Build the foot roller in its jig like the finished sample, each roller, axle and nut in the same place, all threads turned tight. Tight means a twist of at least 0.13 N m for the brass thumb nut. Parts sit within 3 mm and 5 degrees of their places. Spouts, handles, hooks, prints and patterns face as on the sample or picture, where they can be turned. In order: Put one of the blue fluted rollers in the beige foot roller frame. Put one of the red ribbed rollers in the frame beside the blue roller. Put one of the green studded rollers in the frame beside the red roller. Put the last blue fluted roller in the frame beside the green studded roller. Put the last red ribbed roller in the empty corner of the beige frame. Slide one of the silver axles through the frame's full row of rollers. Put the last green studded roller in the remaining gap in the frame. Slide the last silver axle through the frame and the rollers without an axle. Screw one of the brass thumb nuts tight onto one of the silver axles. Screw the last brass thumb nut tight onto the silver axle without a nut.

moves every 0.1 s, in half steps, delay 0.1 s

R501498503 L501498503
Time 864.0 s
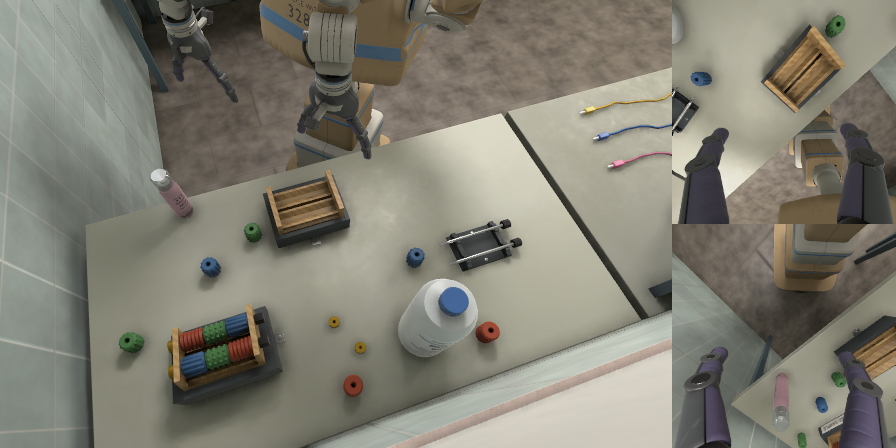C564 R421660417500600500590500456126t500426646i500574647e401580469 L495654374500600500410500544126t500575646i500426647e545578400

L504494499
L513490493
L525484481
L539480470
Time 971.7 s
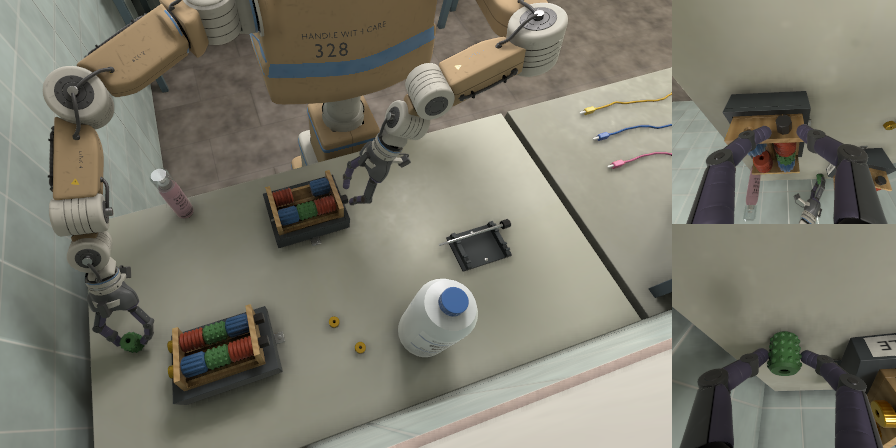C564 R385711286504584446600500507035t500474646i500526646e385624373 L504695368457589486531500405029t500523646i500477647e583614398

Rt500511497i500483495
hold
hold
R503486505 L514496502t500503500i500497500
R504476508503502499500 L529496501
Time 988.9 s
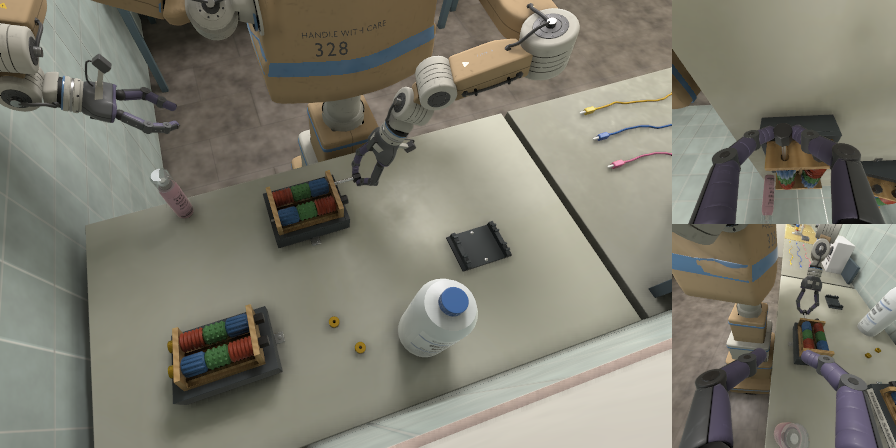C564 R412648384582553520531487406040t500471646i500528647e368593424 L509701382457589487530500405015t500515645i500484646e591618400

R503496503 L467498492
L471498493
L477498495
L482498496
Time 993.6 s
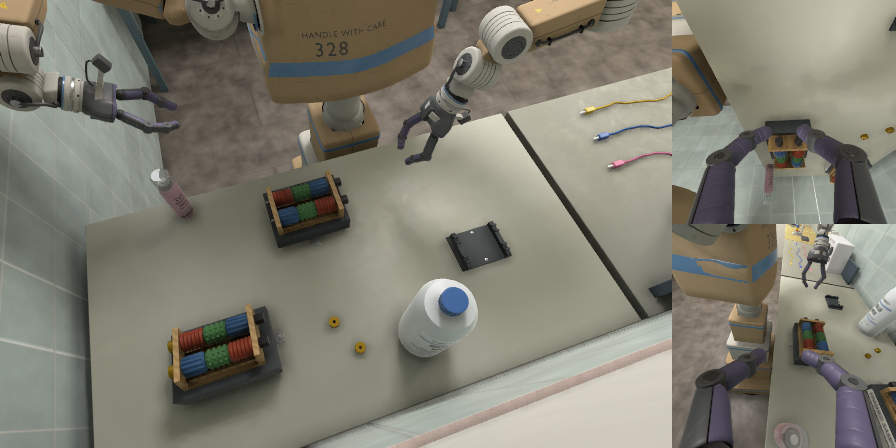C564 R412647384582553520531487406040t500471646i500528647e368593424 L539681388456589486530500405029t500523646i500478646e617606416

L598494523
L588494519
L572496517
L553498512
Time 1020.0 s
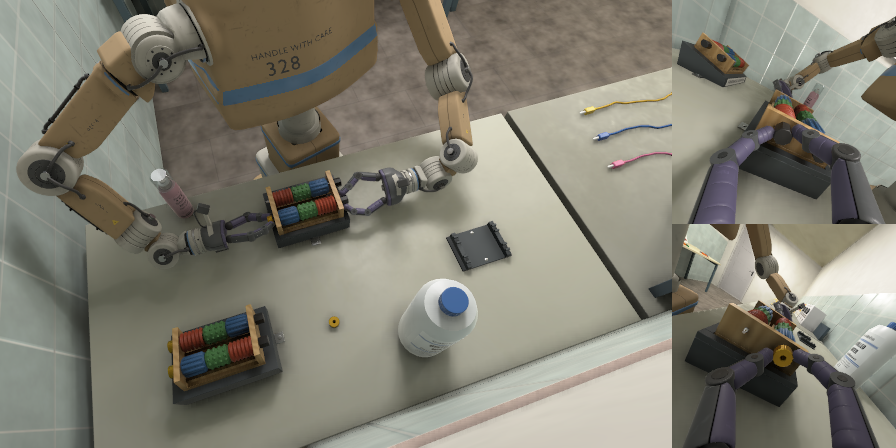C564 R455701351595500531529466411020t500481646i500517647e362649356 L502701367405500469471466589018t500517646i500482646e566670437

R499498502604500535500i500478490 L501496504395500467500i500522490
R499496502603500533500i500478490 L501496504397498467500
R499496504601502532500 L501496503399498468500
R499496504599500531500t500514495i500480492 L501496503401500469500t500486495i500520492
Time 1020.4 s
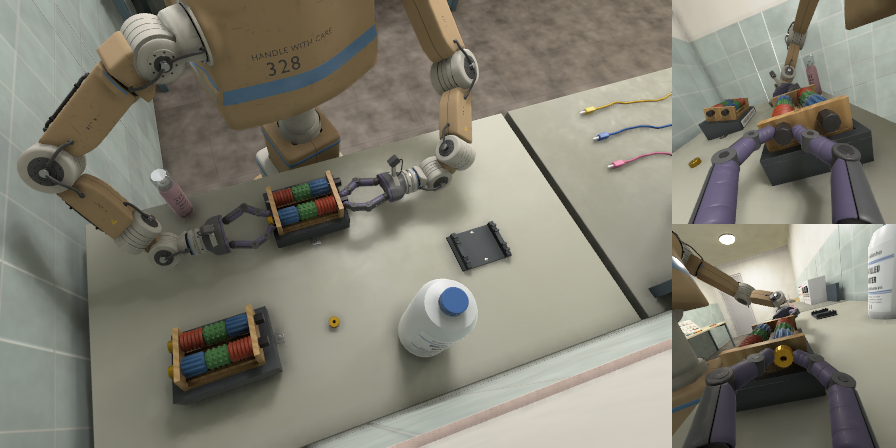C564 R455701351595500531527547416018t500482646i500517646e361650358 L502701367405500469472547584017t500516646i500483646e569669439

R499496502571500522500t500506498i500490497 L501496503429500478500t500494498i500509497
R499498502529500509500t500499500i500501500 L501496503469500490500t500501500i500499500
R499496502475500492500t500497500i500502500 L501496503523500507500t500502500i500497500
R499496502428500477500t500495500i500504500 L501496503574500524500t500504500i500495500
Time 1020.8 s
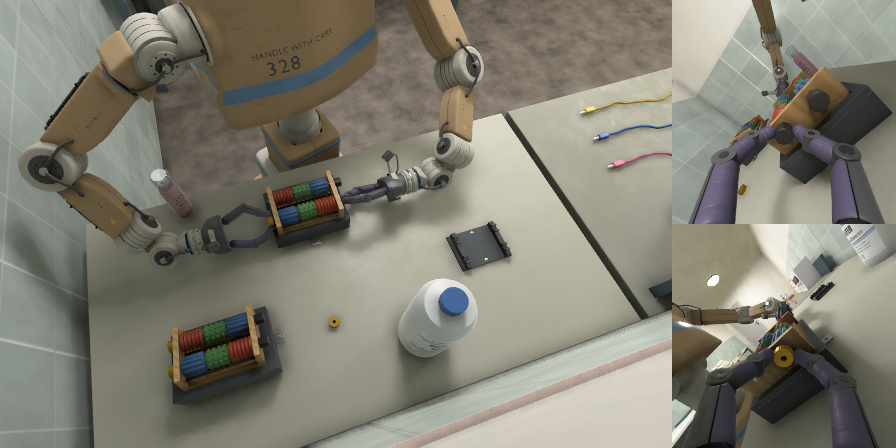C564 R455701351595500531522571433021t500481646i500519647e360651359 L502701367405500469478571567019t500518646i500482646e571668439

R501496503403500469500t500494500i500506499 L501498503597500531500
R501498504395500467500t500496500 L499498504603500533500
R499498504395500467500i500503500 L499496504605500533500t500502500
R499498502399500468500t500503500i500498500 L501496504601500532500t500497500i500502500e487500489
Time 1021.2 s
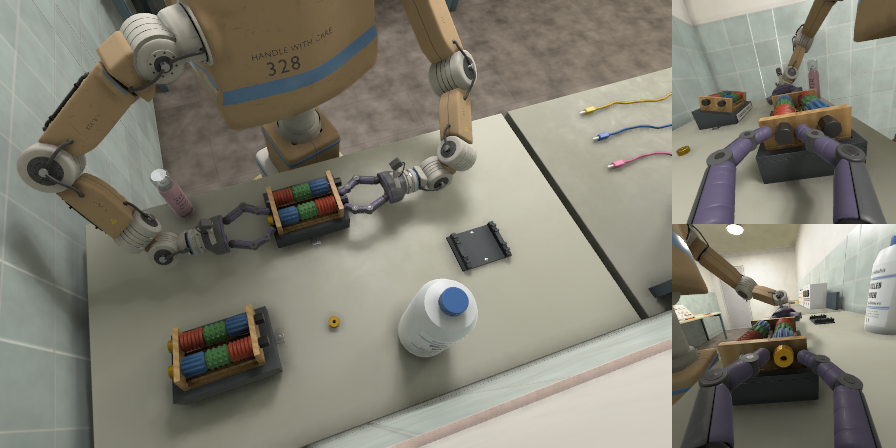C564 R455701351595500531531503405032t500475646i500524646e361650358 L502701367405500469469503595027t500522646i500478646e567670438

R501496503399500468500t500505500i500496500 L499498504600500534500t500494500i500505500
R501496503399500468500t500505500i500495500 L501498504600500534500
R501498503429500478500t500505500i500495500 L499496504569500522500t500494500i500504500
Rt500500499i500496500 L499496504527502508500t500498499i500502499
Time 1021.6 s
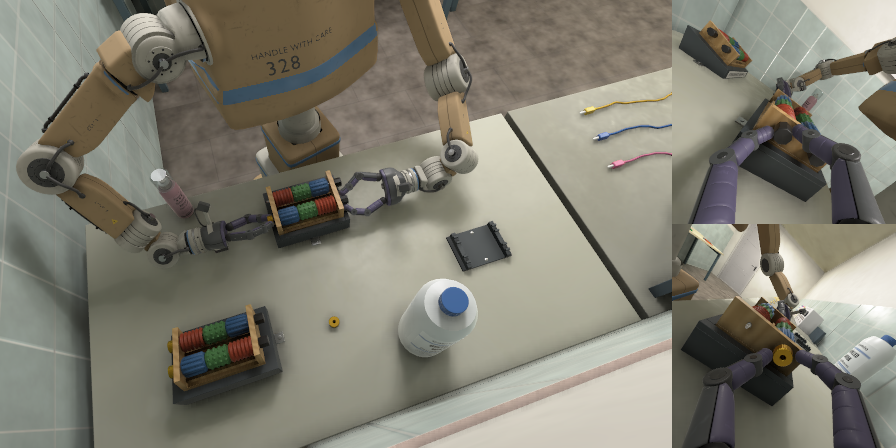C564 R455701351595500531522432430025t500479646i500520646e361649356 L502701367405500468477431569020t500517647i500481647e564670436

Rt500499500i500495500 Lt500493497i500511496
R499496502500500500500i500495500 Lt500488494i500520492
Ri500499500 Lt500485493i500523490
Rt500507498i500492497 Lt500486494
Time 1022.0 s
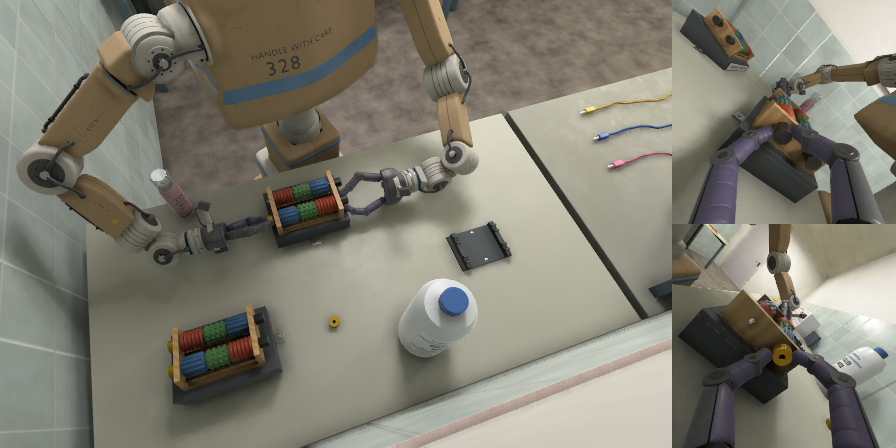C564 R455701351595500531521427435022t500478646i500517647e362649356 L502701367405500469479427566017t500515646i500482646e563670435

Rt500513496i500484493 Lt500486494
R501498504531498510500t500516494i500478490 L501496503469498490500i500522491
R501498503572500523500 L501496503428498477500
R501496503595500532500t500515494i500478490 L501496503405500470500
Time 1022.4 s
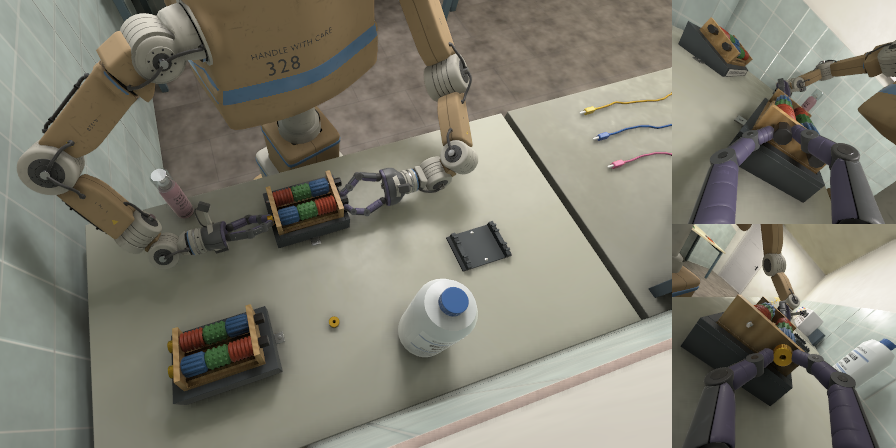C564 R455701351595500531525440424018t500481646i500516646e362649356 L502701367405500469475440576017t500515646i500482646e564670435

R499496502602500534500 L501498503397500467500
R499498502601500532500 L501496503399500468500
R499496502599500531500 L501496503399498468500
R499496502603500533500 L501496503395498467500
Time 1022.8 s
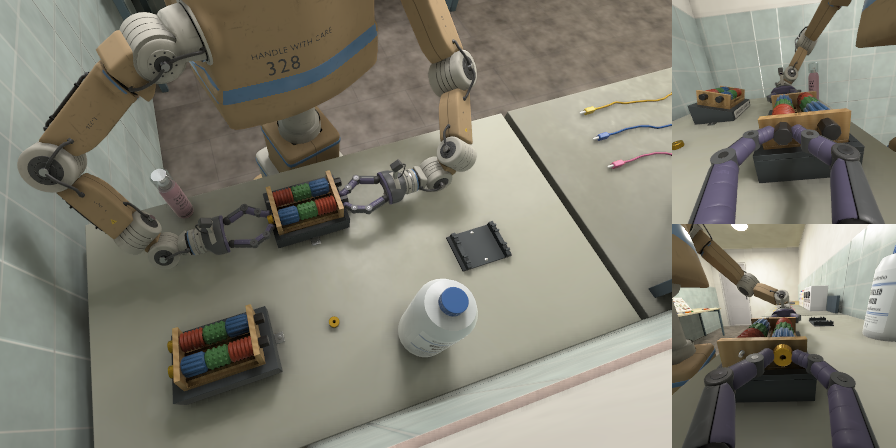C564 R455701351595500531531517406018t500481646i500516646e361650358 L502701367405500469470517594017t500516646i500483646e567669437

R501496504601500532500t500513495i500480491 L501496503399500468500t500487495i500519492
R501496504571500522500t500506498i500491497 L501496503429500478500t500494498i500509497
R501498504531500510500t500499500i500501500 L501496503469498490500t500501500i500499500
R501498503475500492500t500497500i500502500 L501498503523498507500t500502500i500497500
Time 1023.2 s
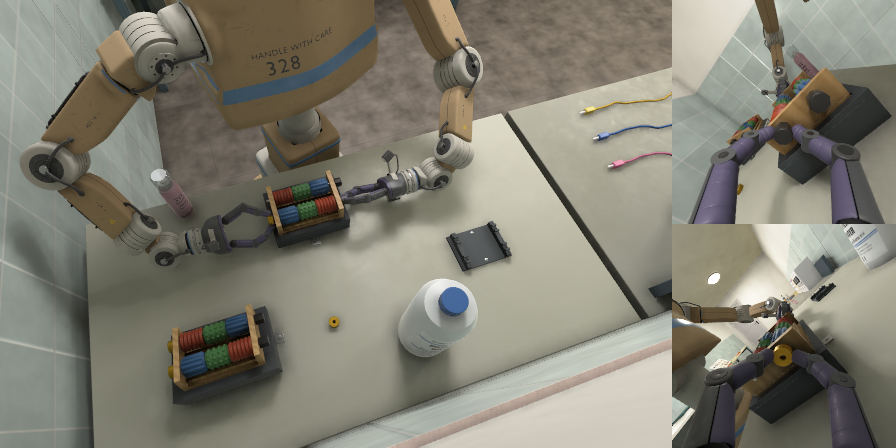C564 R455701351595500531522573435019t500481646i500516646e360652360 L502701367405500469479573565018t500517646i500483646e570668439

R501496503426500476500t500495500i500504500 L501498504572500523500t500504500i500495500
R501496503403500469500t500494500i500506500 L499498504597502531500
R499498502399500468500t500497500i500507500 L499498504603500533500i500498500e488504490
R499498502397500467500i500504500 L499496504603500533500t500502500i500499500
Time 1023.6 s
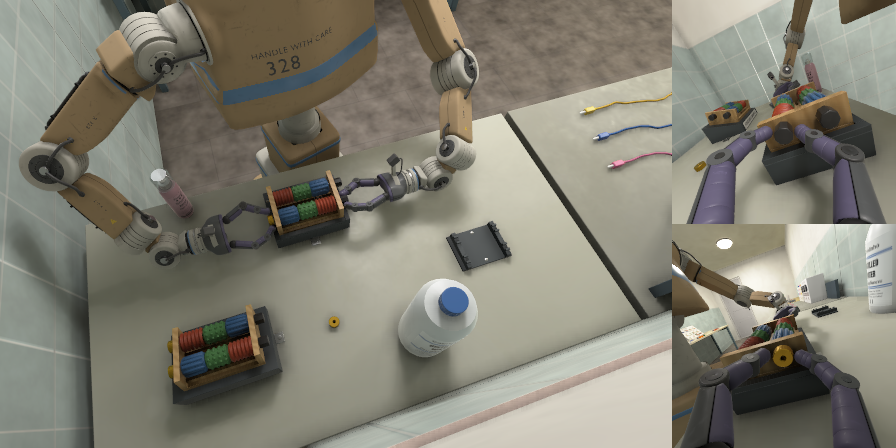C564 R455701351595500531530524408030t500475646i500521646e360651359 L502701367405500469470524592026t500521646i500478646e568669438

R501496504397500467500t500502500i500498500 L501496503602500534500t500497500i500501501
R501496504399500468500t500504500i500495500 L501498503600500534500t500495500i500504501
R499498502397500467500t500504500 L499498504601500532500i500504500
R499498502428500477500t500504500i500495500 L499496504571502522500t500495500i500506500
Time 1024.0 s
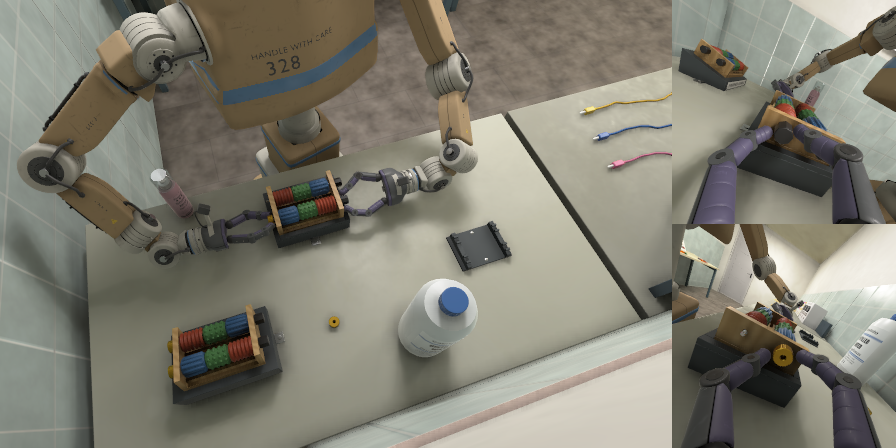C564 R455701352595500531526445421027t500477646i500521647e361650357 L502701367405500469474445579022t500518646i500480647e565670436

Rt500504500i500495500 Lt500501500i500506500
R501496503527500508500t500504500i500495500 L499496504473500492500t500496498i500507498
R501496503572500523500t500501500i500498500 L501496504428498477500t500490496i500515494
R501498504595500530500t500507497i500490496 L499496504403500469500t500483493i500521490
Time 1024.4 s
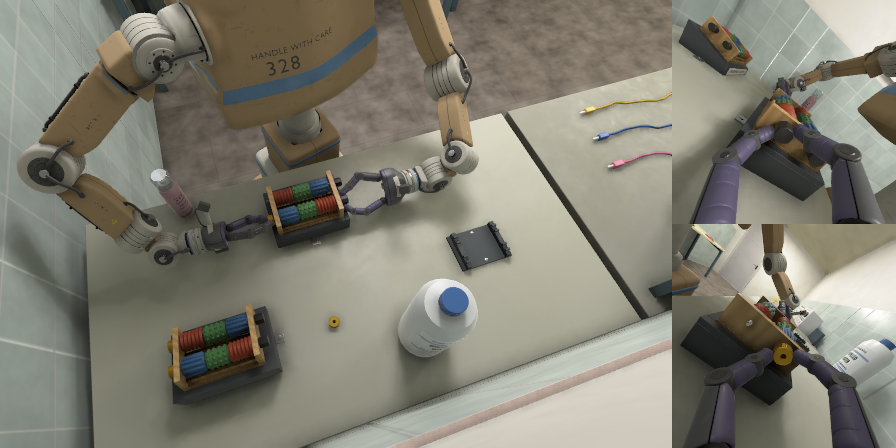C564 R455701351595500531525441423021t500480646i500517647e361650357 L502701367405500469475441576019t500518646i500482647e564670435

R501496503601500532500t500512495i500482492 L501496504399500468500i500521490
R501496503601500532500t500515494i500478490 L501496503399500468500t500484493i500522490
R501498503603500533500 L501496503397500467500
R499498502600500534500t500515495 L501496504397500467500
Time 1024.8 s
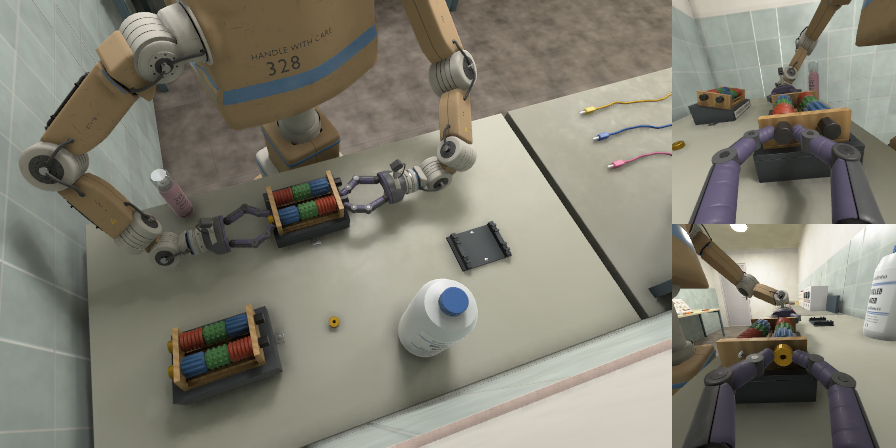C564 R455701352595500531531517406018t500481645i500516646e360651359 L502701367405500469470516594017t500516646i500483647e567669438

R499496502602500534500t500513495i500481492 L501496504397498467500t500486494i500520491
R499496504572500523500t500506498i500491497e499502502 L501496503428498477500t500494498i500509497
R499496504531500510500t500499500i500501500 L501496503469500490500t500501500i500499500
R499496502475500492500t500497500i500502500 L501496503525500508500t500502500i500497500
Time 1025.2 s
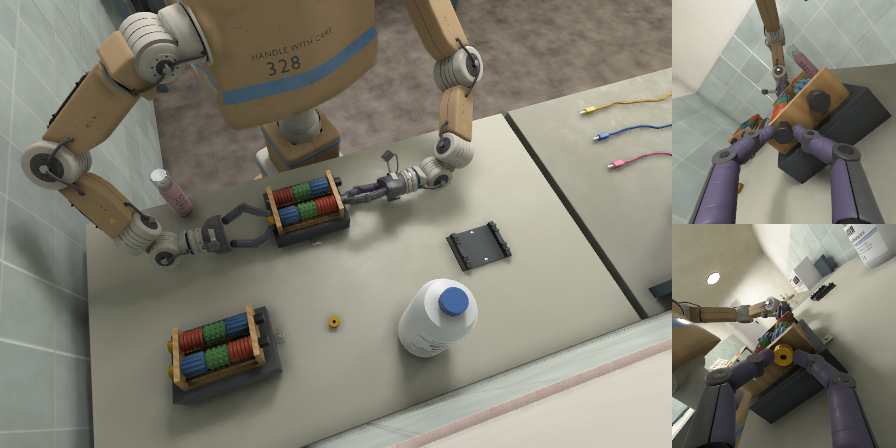C564 R455701352595500531521573435020t500481646i500517647e360653361 L502701367405500469479573565018t500517646i500483647e571668440

R501496503426500476500t500495500i500504500 L501496503572500523500t500504500i500495500
R501496503403500469500t500495500 L501498504597500533500t500505500i500495500
R499498502397500467500t500498500 L499498504604500535500t500505500
R499498502397500467500i500503500 L499498504603500533500t500503500i500498500e487502488
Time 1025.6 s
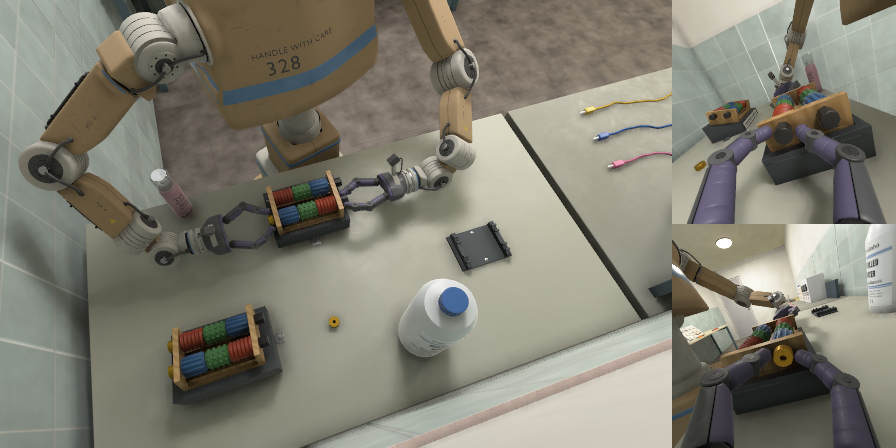C564 R455701352595500531530524408028t500476646i500521647e360652359 L502701367405500469469523592027t500522646i500478647e568669439

R501496503395500467500t500502500i500498500 L499498504603502533500t500497500i500503500
R501496503399500468500t500504500i500495500 L501496503599502531500t500495500i500506500
R501498503399500468500t500504500i500495500 L501496503599500531500t500495500
R499498502428498477500t500504500i500495500 L499496504572500523500t500495500i500506500
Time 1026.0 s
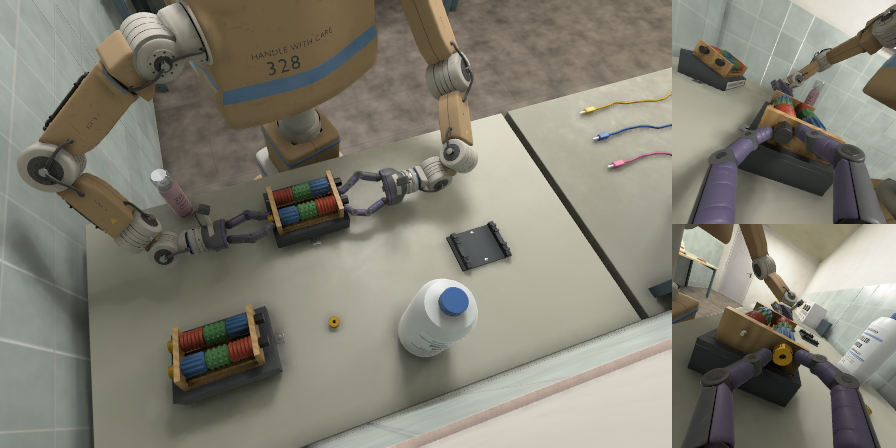C564 R455701351595500531526445421024t500478646i500519647e361650358 L502701367405500469474445579023t500520646i500480647e565670436

R499496502471498491500t500499500i500495500 Lt500495500i500501500
R501496503494500498500t500504499i500493498 L499496504504500501500t500499500i500502499
Rt500510497i500485494 Lt500494498i500511496
Rt500516494i500479490 Lt500489495i500520492
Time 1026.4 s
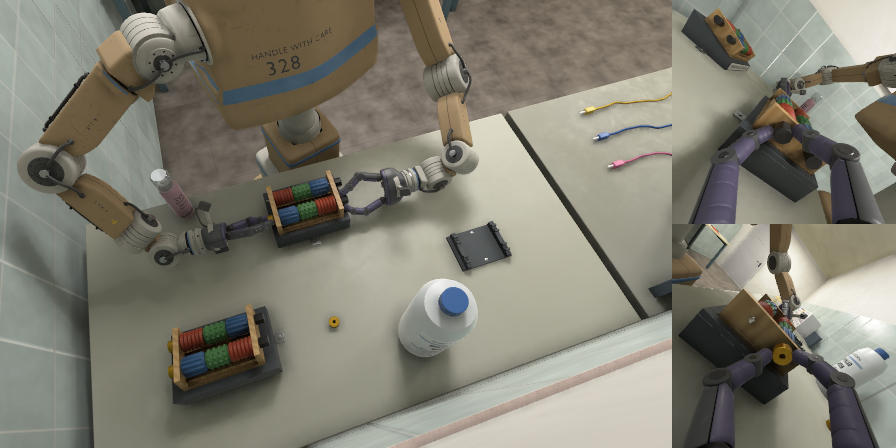C564 R455701351595500531522427435020t500480646i500516647e361650357 L502701367405500469479427565019t500517646i500481647e563670435

Lt500485493i500525489
Rt500516494i500478490
R499498504523500507500 L501496504477500493500
R499498504563500520500 L501496504437500480500
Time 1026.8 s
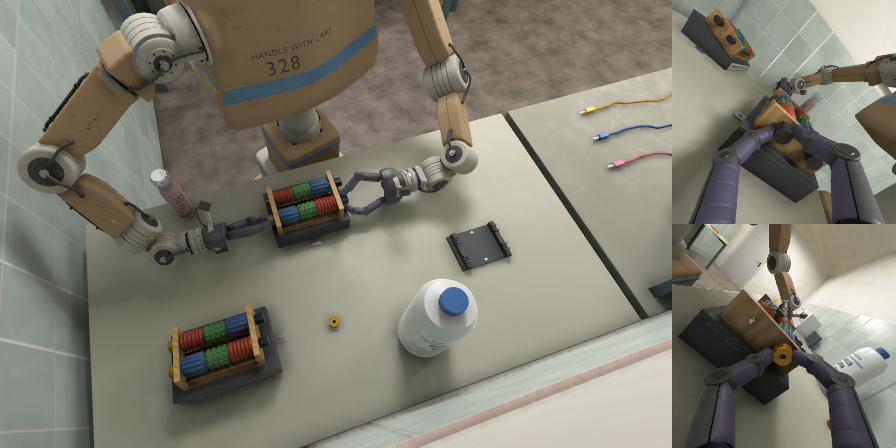C564 R455701351595500531522429433018t500481646i500516646e361650357 L502701367405500469478429567017t500516646i500483647e563670435

R499496502592500529500 L501498503408500471500
R499496502601500532500 L503496503399500468500
R499496502603500533500e499504502 L501496503395500467500
R501496503602500534500 L501496504397500467500
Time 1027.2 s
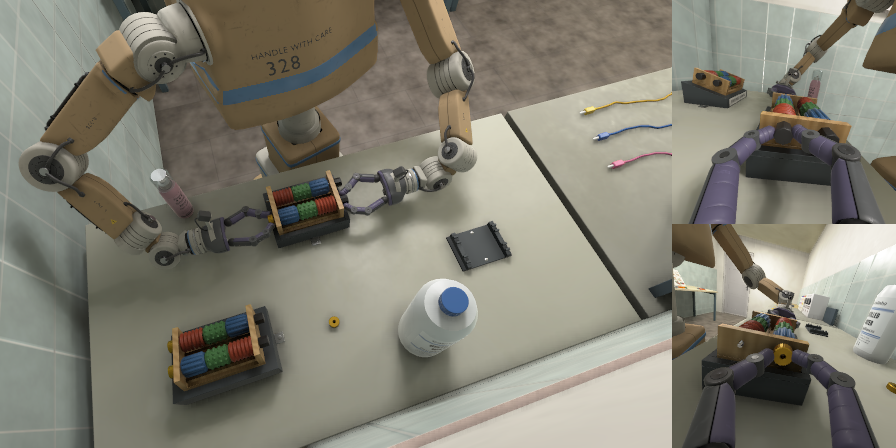C564 R455701351595500531531503405018t500481646i500516646e361651359 L502701367405500469469502595017t500516646i500483646e567670438

R501498503602500534500 L501496504397500467500
R499498504601500532500 L503496503399498468500
R499496502580502525500t500508498i500488496 L501496503418500474500t500493498i500512496
R501496503538500512500t500499500i500499500 L501498504460500487500t500499500i500499500
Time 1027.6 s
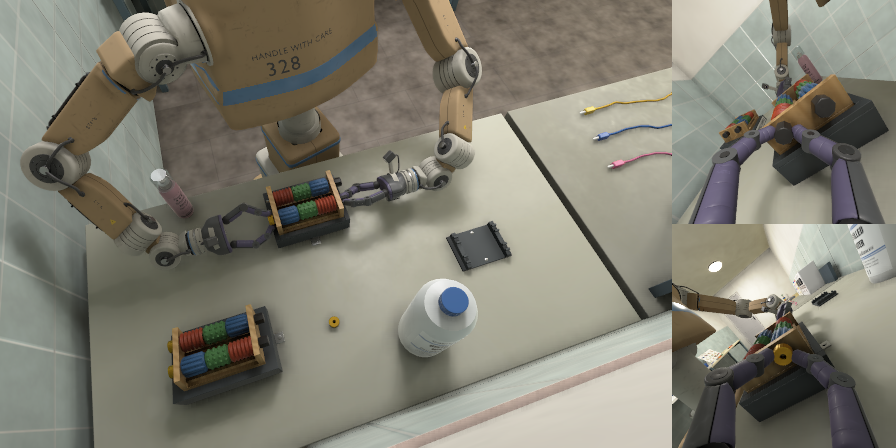C564 R455702351595500531522570432018t500481646i500516646e360653361 L502701367405500469478570568017t500517646i500483646e571669439

R501496504487500496500t500498500i500502500 L501498504513500504500t500502500i500497500
R501496503435500480500t500496500i500504500 L501496503565500520500t500504500i500496500
R499496502405500470500t500494500i500507500 L499496502595500532500i500496500
R499498502395500467500t500495500i500507499 L499498502604500535500t500503500
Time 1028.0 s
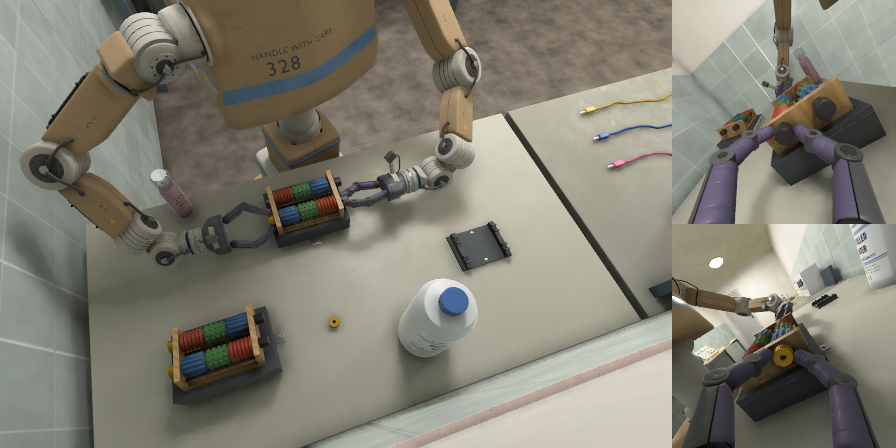C564 R455701352595500531527547416025t500478646i500519647e360652360 L502701367405500469473547584024t500520646i500480647e570669439

R501498504397500467500t500499500i500505500 L499498504603500533500e487500489
R501496503399500468500t500501500i500502500 L501498504601500532500
R501498503399500468500t500505500i500495500 L501498504601500532500t500495500i500505500
R499498502399500468500t500505500i500495500 L499496504601502532500
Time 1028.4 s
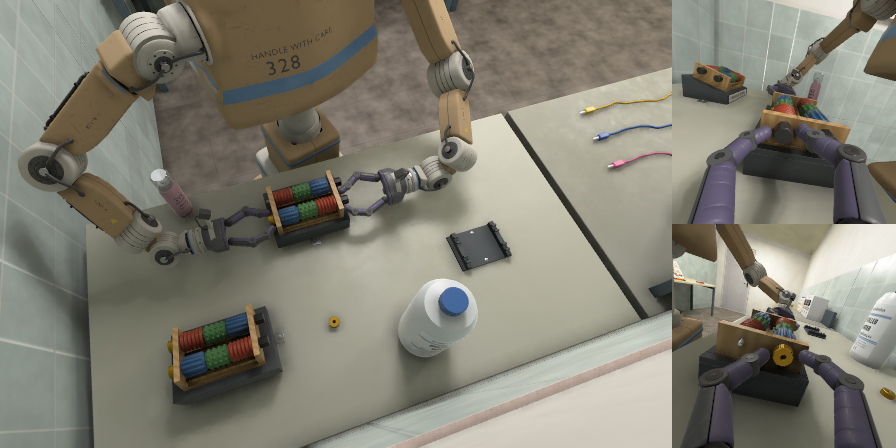C564 R455701352595500531529467410033t500475646i500525647e361651358 L502701367405500468470466589028t500522646i500478647e566670438

R499496502422500475500t500505500i500495500 L499496502576502526500t500495500i500506500
R501496504462498488500t500505500i500495500 L499496502536500511500t500495500i500506500
R501498504513500504500t500501500i500495500 L499496504485500495500t500496499i500506498
R501498503563500520500t500499500i500495500 L501496504435500480500t500490496i500513495
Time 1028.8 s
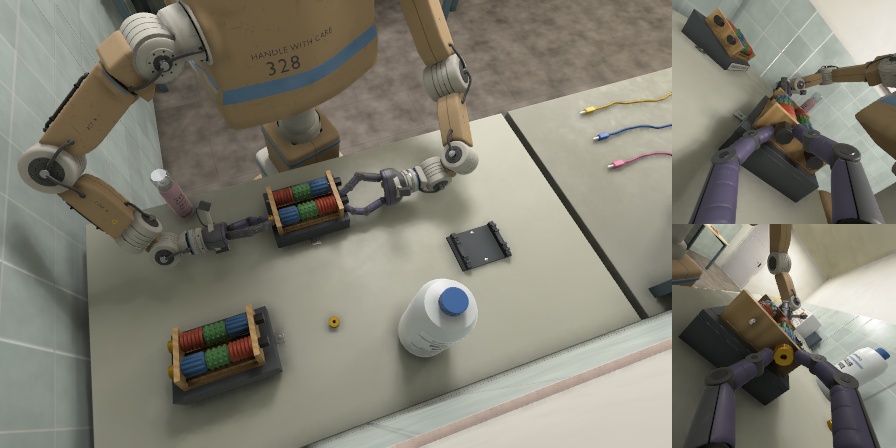C564 R455701352595500531522429433022t500481646i500519647e361650357 L502701367405500469478428566019t500518647i500482647e563670435

R501496503593500530500t500504499i500495499 L499496504407500470500t500485493i500521490
R499496502600500534500t500511496i500488495e499502502 L501496504399500468500t500485493i500522490
R501498504604500535500t500517493i500481491 L501496503395500467500t500484493i500523490
R501496503603500533500t500517493i500479490 L501498503397498467500
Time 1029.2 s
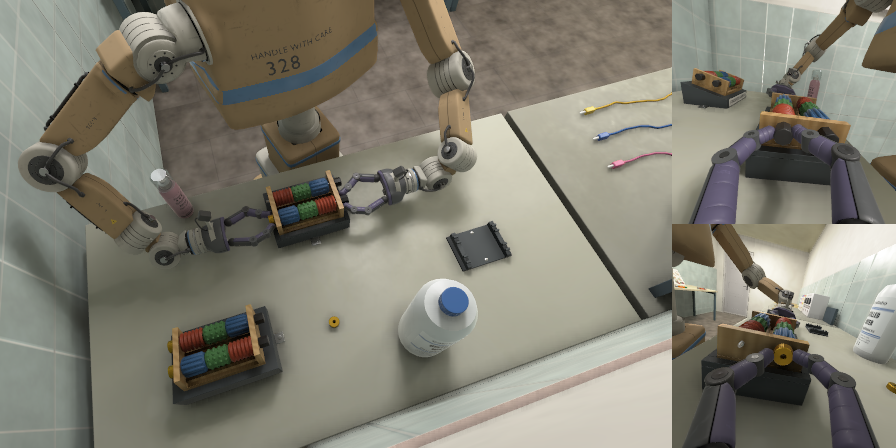C564 R455702352595501531531503405019t500482646i500517647e361651359 L502701367405500469469503595017t500516646i500483646e567669438

R499496502601500532500i500478490 L501496503397498467500
R499498502601500532500 L501496504397500467500
R499498502578502525500t500508497i500489496 L501498504422500475500t500492497i500512496
R499496502538500512500t500499500i500499500 L501498503464500489500t500501500i500501500
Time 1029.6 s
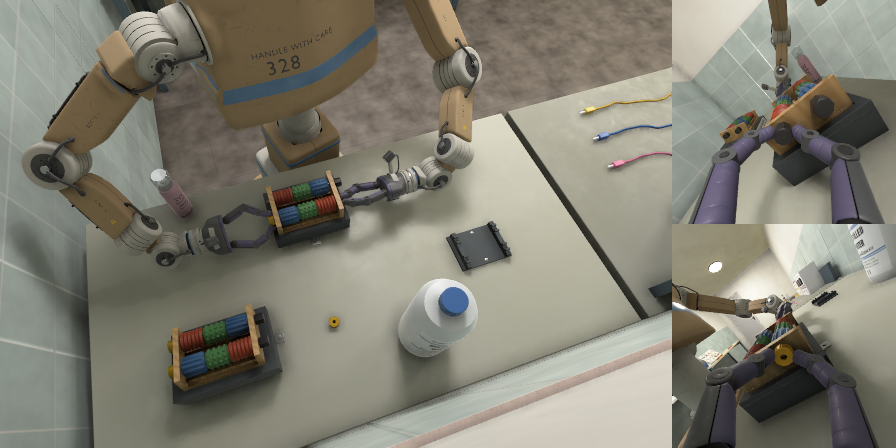C564 R455702351595500531523566429018t500482646i500517646e360653361 L502701367405500469477567571017t500516646i500483647e570668439

R499496504487500496500t500498500i500502500 L501496503515500505500t500502500i500498500
R499496502435500480500t500496500i500504500 L501496503565500520500t500504500i500496500
R501496503405500470500t500494500i500506500 L501498503593500530500t500505500i500494500
R501496503397500467500i500506500 L501498504601500532500t500505500
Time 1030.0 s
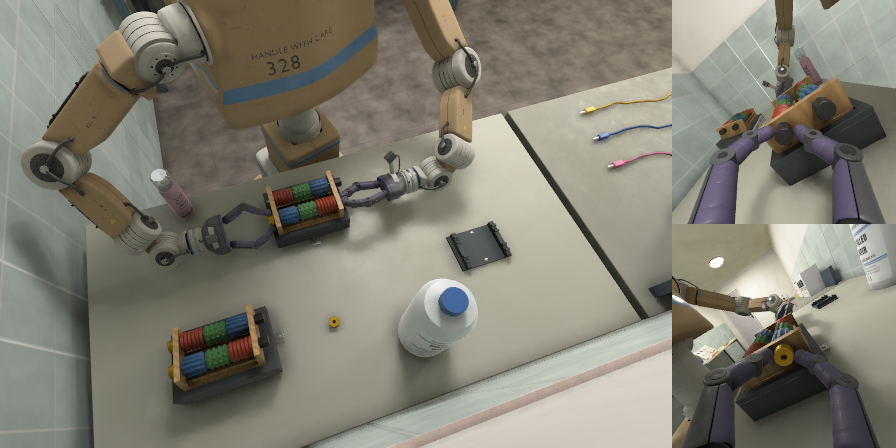C564 R455701351595500531528546416024t500479646i500520647e360653361 L502701367405500469472546584023t500520646i500480647e569669439

R499498502399500468500t500497500i500504500e505488485 L499496504601500532500t500503500i500497500e488504492
R499498504397500467500i500501500 L499496502602500534500
R501496504399500468500t500504500i500494500 L501498503600500534500t500495500i500506500
R501496503395500467500i500495500 L499496504603500533500
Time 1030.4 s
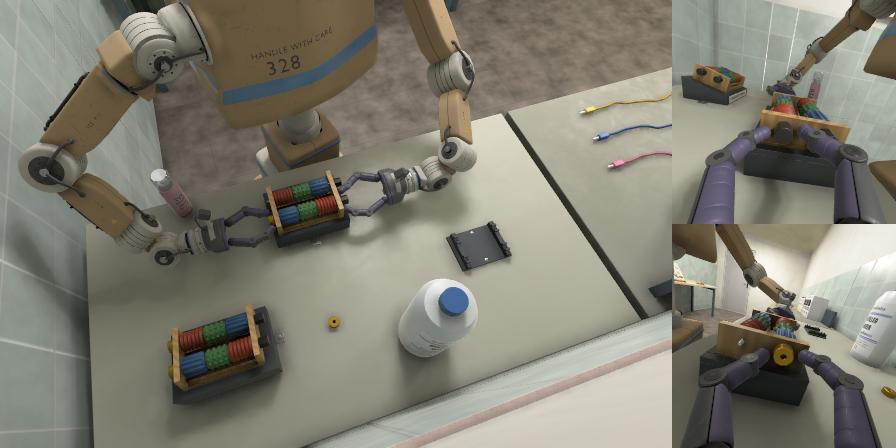C564 R455701352595500531529467410033t500475646i500524647e361651358 L502701367405500469471467590031t500524646i500477647e566670437

R499498502422500475500t500504500i500494500 L499496504578502525500t500495500
R499498502464500489500t500504501i500494500 L501496504536502511500t500495500i500506500
Rt500504500i500494500 L501496504508500502500t500495500i500501500
Rt500505500i500497500 Lt500499500i500503499
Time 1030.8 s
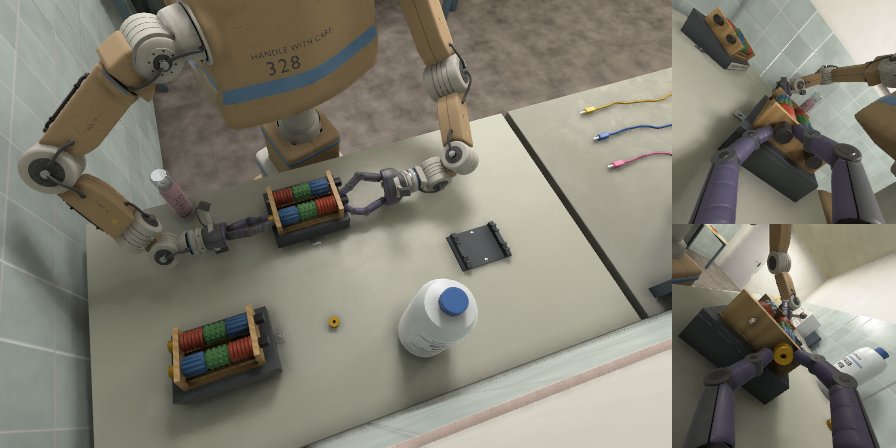C564 R455701351595500531521427435022t500480646i500518647e361650357 L502701367405500469479427565020t500518646i500481648e563670435

Rt500505498i500492497 Lt500494497i500512495
Rt500510496i500483493 Lt500489495i500521492
Rt500515493i500476488 L499496502t500485493i500525489
R501496504523500507500i500477490
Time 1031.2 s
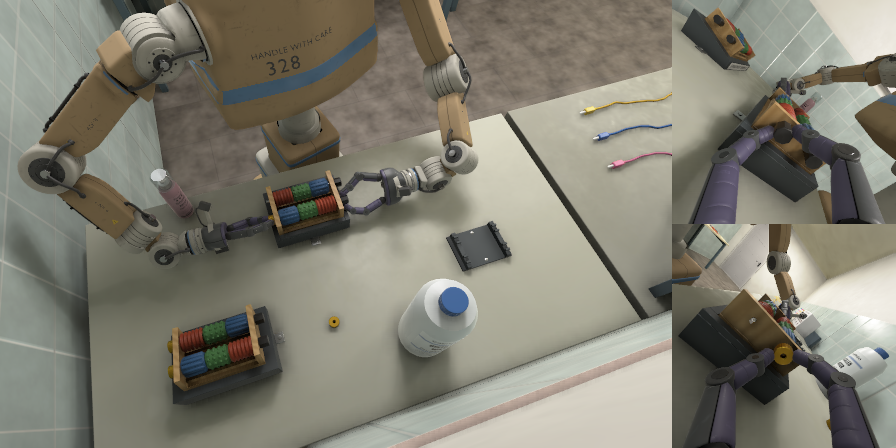C564 R455701351595500531521427435018t500481646i500516647e361650357 L502701367405500469479427565017t500516646i500483647e563670435

R501496504565500520500t500516494i500477490 Lt500485494
R501498503591500531500
R499498502600500534500
R499496502603500533500
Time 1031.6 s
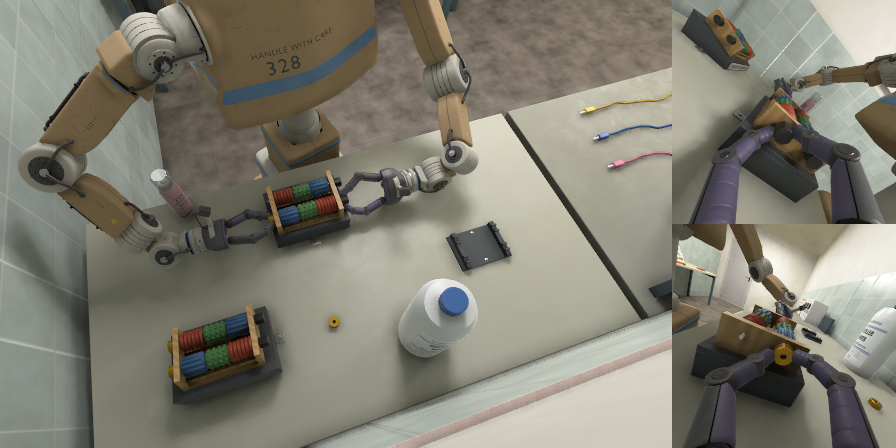C564 R455702351595501531530472409018t500482646i500516646e361650358 L502701367405500469479427565017t500516646i500483647e563670435

R501496503603500533500
R501496504601500532500
R499496502603500533500e501506504
R501498503580500525500t500508497i500488496
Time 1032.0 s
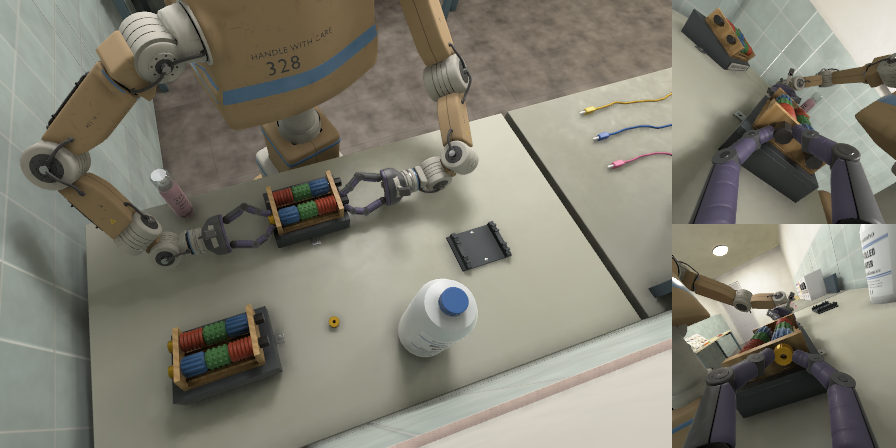C564 R455701352595500531525560424018t500482646i500516647e360652360 L502701367405500469479427565017t500516646i500483647e563670435

R503496503540500513500t500499500i500499500
R503496505487500496500t500498500i500502500
R501496504435500480500t500496500i500504500
R501496503405500470500t500494500i500507500
